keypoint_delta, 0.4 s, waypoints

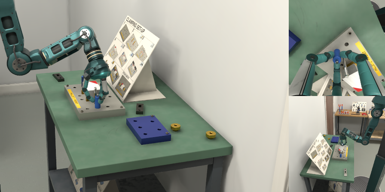R -154 720 1700, 1 100 0, -64 1 77, 17, tips 0 -17 152, 15 9 152, -14 8 152. Base. Camera 787, 1 38 92, 100 -3 0

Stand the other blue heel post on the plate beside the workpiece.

R499500500504500495496500504t500496499i502501499m497502499 B500500500
